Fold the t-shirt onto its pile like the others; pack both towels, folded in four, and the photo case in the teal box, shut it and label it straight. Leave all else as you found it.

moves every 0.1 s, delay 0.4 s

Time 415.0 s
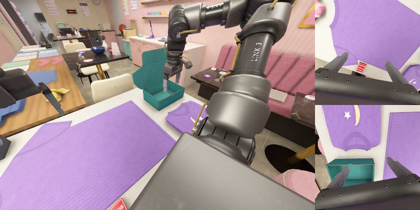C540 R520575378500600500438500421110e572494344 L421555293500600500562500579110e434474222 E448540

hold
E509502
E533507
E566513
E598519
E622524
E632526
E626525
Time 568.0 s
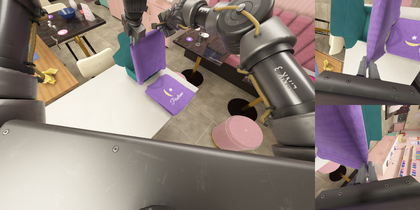C562 R505590430471557576456421543007e553536322 L468590391478593531567537436007e438508333 E508562

R509512491499499500500e518501502 L509511491
R514510487498499501500 L514510486
R519509483497499501500 L519510482
R521509480497499501500 L521510480500501500500
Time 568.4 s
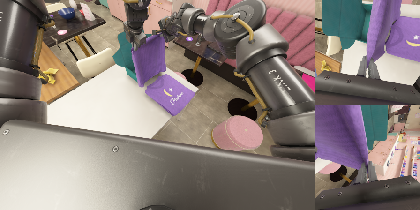C562 R506597430471557577456421543007e554540322 L468597391478593531567537436007e438512334 E508562

R521511480497499501500 L520511480
R519514481497499501500 L518513481
R517516483497499501500 L518516482501501499500
R517519483497499500500 L517519483
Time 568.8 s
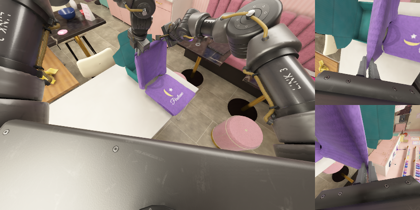C562 R511602425470559575456422544007e563538323 L473602386478593531567537436007e441513335 E508562

R518521483497499500500 L517521484
R518522483496498501500 L518522483e516512502
R518523483496498501500 L518522483500501499500e517511501
R518524483496499501500 L518523482
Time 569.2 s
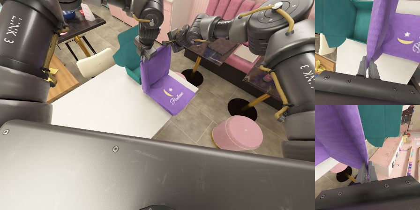C562 R518607418468562572457423547007e574536322 L481607379479593531567537435007e446516336 E508562

R517524483497499500500 L517523482
R517522483497499500500 L517522483
R517522483496499500500 L517523483500501499500
R517521483496499501500 L517522484
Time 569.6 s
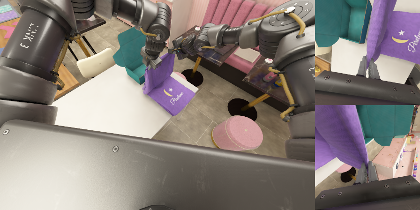C562 R526616411466565568457425550007e583538321 L488616372480593532566537435007e452521337 E508562

R518522483496499501500 L517522483501501499500
R518522483497499500500 L517522483
R517522484497499500500 L517522483500501500500
R517522483496499500500 L517522483500501500500
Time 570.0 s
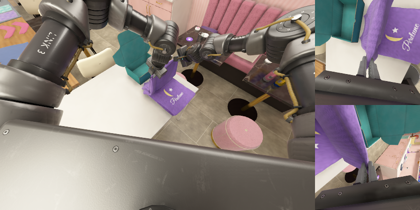C562 R533625404465568565457427553007e590541320 L495625365481593532566536434007e458527337 E508562

R515521485496499500500 L516520484500501499500
R510513490 L510513490
hold
R500500499
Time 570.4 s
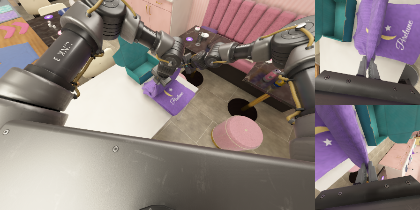C562 R540634397464571561456429556007e597545318 L502634358482593533565536434007e465534336 E508562

L499499500
hold
hold
hold
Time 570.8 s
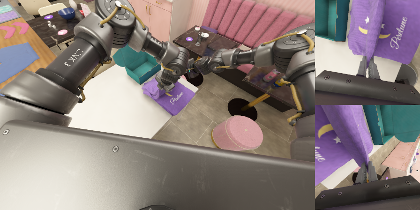C562 R544640393463572558456431558007e600548317 L506640354483593533565536433007e469539335 E508562

hold
hold
hold
hold
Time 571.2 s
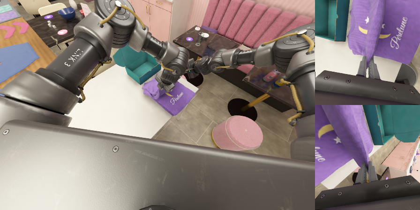C562 R544640393463573558456431558007e600548316 L506640354483593533565536433007e470539335 E508562

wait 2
R507508494498500500500 L507508494e511503496
R513516489497499500500 L513516488e517511494
R517521485497499500500 L517521484500501500500
R517520485497499500500 L517520485
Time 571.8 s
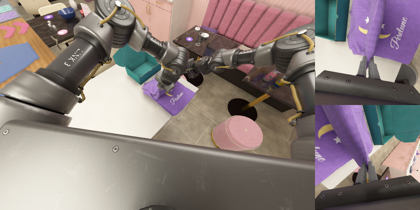C562 R544640393463573558456431558007e600548316 L506640354483593533565536433007e470539335 E508562

R517520486497500500500e516516492 L516520486501501499500
R515519486497500500500e516516491 L514519487e514521495
R514519487497500500500 L514519486e511526494
R513517487497499500500 L514517487e511523493
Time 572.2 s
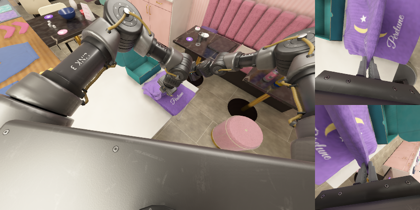C562 R548645389463574556456433559007e603550315 L510645351483593533565536433007e475543334 E508562

R514517488497499500500 L514517487500501499500
R514517488 L513516488
R513516488498500499500 L512516488
R512515489498500499500 L512515489501501500500e511519491
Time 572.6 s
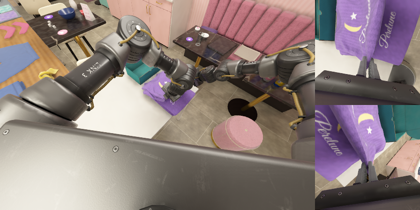C562 R554653384462576552456435562007e609556312 L516653345484593534564536432007e481551331 E508562

R511515489497499499500 L512515489e507522492
R511515489497499500500 L511515489
R511513490498500500500 L511514490500500499500
R511514490498500500500 L511514490
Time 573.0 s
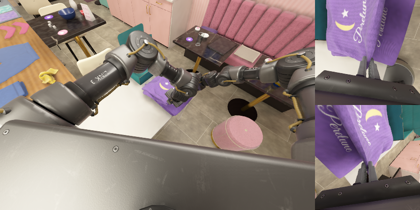C562 R559660379462578550455438564007e612560310 L522660340485593534564535432007e485559327 E508562

R510514490498500499500 L510513489500501499500e505517492
R510513490498499499500 L510512490e502522492
R509512491498500499500 L509512491e500525492
R508511492498500500500 L508512492e500524491
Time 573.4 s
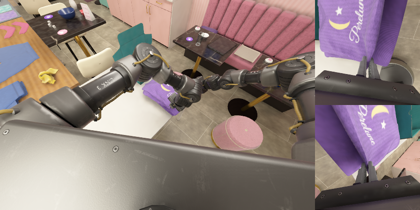C562 R564665375462580547454440566007e614562308 L526665336485593535563536432007e489566324 E508562

R505507495 L505508494e500516494
R503503498
hold
hold
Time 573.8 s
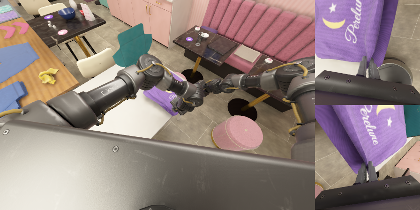C562 R568671371463581544453442567007e615565307 L530671332486593535563535431007e491574320 E508562

hold
hold
hold
hold
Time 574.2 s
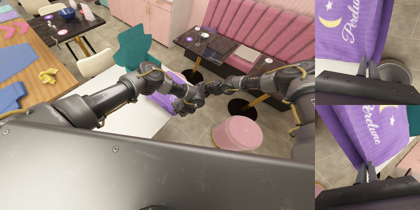C562 R569673370462582544454442567007e616566306 L531673331486593535563536431008e491578319 E508562

L500500500
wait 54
R501499499499500499506 L500500499500500500505
R501499499499500500515 L500499499500500499515
R501498499 L501498499
R501498499500501500511 L500497500501501499505
R501496498500501500500 L501497499
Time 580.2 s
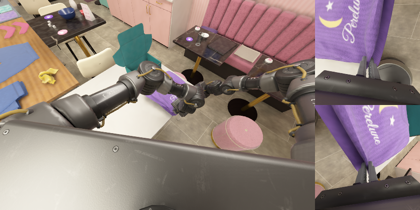C562 R569673370462582544454442567007e616566306 L531673331486593535563536431008e491578319 E508562

R503495497499502501500 L500495498501501499500
R505493495 L501492497501501498500
R506491493498502500503 L501489497500502497504
R507488492497503500500e511490494 L502486497499503497500
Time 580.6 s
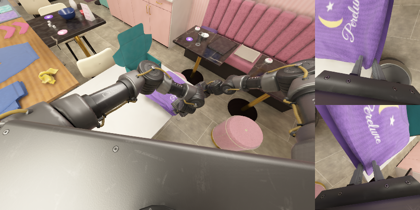C562 R570672369462582543454443568027e616565306 L532672331487593536563535431026e490578319 E508562

R507486492496504500500e513490492 L501484497499504497500
R505486493496504500500e511491493 L500484496499505497500e495484509
R503486494496505499505 L499485495498505498505e494480510
R500486496495506500500 L496485496497505499500e493481510
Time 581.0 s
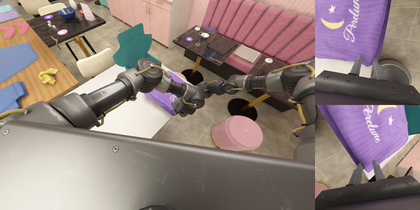C562 R571670368463582543456444570030e619563305 L532669330490593537563534430030e489576321 E508562

R499486496495507500503 L493486496497506500503e490484510
R497487496494508500500e501491500 L489486497498507500500e489480511
R495486495494510500504e502494499 L487486496497508500503e488478511
R495486494493512499500e500493501 L484486496497509500500e484480512
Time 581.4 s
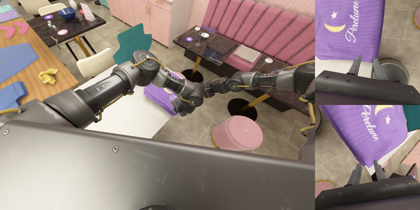C562 R574664365466585541460448575035e623559302 L532663328496593536559531426035e486570325 E508562

R494485493493513499504 L481486496497510501504e480483513
R492485493492514499500 L479486497497511501500e477486513
R491485493492515499504e493491506 L477486497497512501504e475485513
R490484492492517499500 L474486497498512500500e474482512
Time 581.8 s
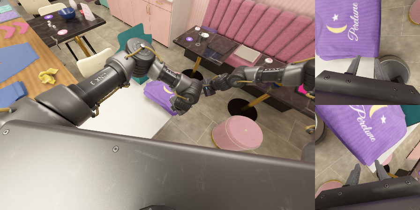C562 R573659363470588538469454583042e624555302 L529657327500595532552528419041e482562329 E508562

R491485492493517499500e494494503 L475487497498512500500e479475510
R494490495495511499500e491493508 L483491498499508501500e488480505
L493496499499504501500e496489502
R500499500
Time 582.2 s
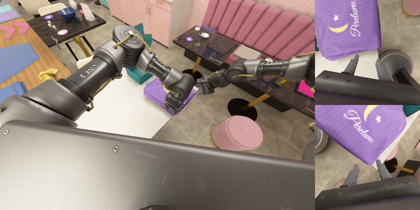C562 R570653360478592533486463592050e622551304 L520651325503596528539525411049e474556334 E508562

R500501500500500500500
R500500500
hold
hold
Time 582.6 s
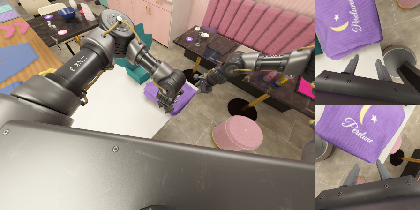C562 R568649358484594530501470595050e620548306 L514648325506596526528524407049e468548337 E508562

hold
R499500499
L500501500
R499499499
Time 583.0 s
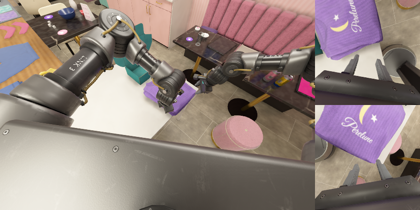C562 R568649358484594530501470595050e619548306 L513648325506596526528523407049e468548337 E508562

hold
hold
hold
B504500500
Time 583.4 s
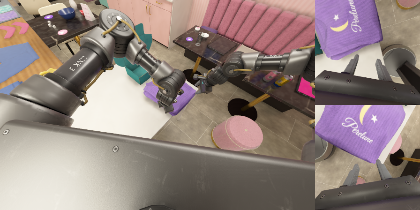C562 R567649358484594530501470595050e619548306 L513648325506596526528523407049e468548337 E508562

B515500500
B531500499
R500503504 B544500499
L500503506 B552500499
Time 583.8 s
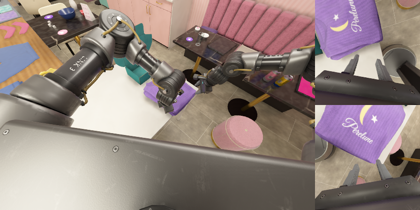C562 R567649358484594530501470595050e619548306 L514648325506596526528523407049e468549337 E508562

B552500499
B547500499
B535500499
B521500500
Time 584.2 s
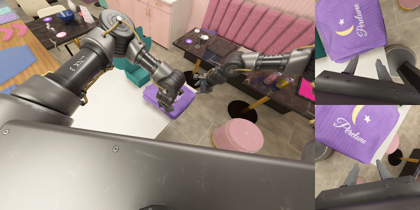C562 R567648359484594531501469595050e620548308 L514648325506596527528524407049e468549338 E508562

hold
hold
hold
hold
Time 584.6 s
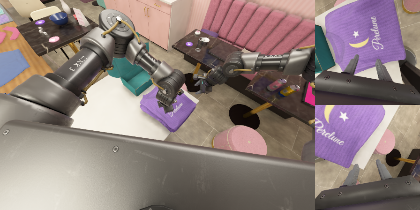C563 R567649357484594529501470596050e619548305 L513648324506597525528523407049e467548335 E508562

hold
R488505515502495497510 L483505499497495499510
R475507526505489494520 L465509494494490499520
R466508533507486492500 L453512492493486498500
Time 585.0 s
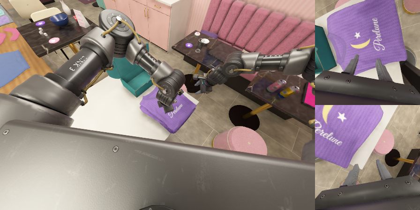C562 R567648358484594530501470595050e619548307 L513648325506596526528523407049e468549337 E508562

R465507534507486492517 L452512493493486498515
R467508534506486492500 L454512493493486499500e457509507
R469509534506486492510 L457511493493486500510e455508506
R470509534507487491500 L458511492493486500500e455508503
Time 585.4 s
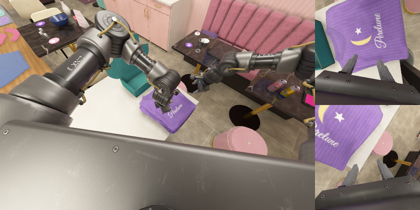C562 R562650363485594532493467594063e612549310 L506650324505597523534520408065e460550339 E508562

R471508531506488491500 L459511492493487500500
R479504520504492494500 L471507495496492500500
R491501508
hold
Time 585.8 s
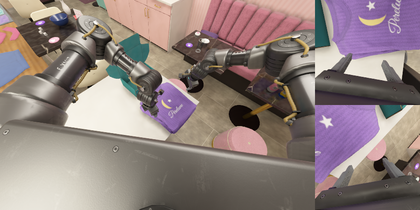C562 R550653377489592537471462588090e596552318 L489654321503599514552510415090e445554341 E508562

hold
hold
L499500500
hold
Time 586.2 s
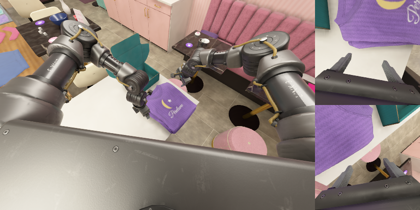C563 R542656385492591541457460581090e584555321 L478658319503600508562505421090e433557341 E508562

R498500500 L497501501
R499500500
L500500500
hold
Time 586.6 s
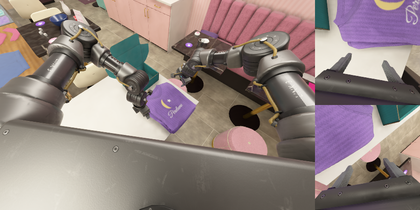C562 R542656385492591541458460581090e582555322 L477657319502600509561506421090e432557342 E508562

hold
hold
L500499500
R501499500e501500500 Le500499501
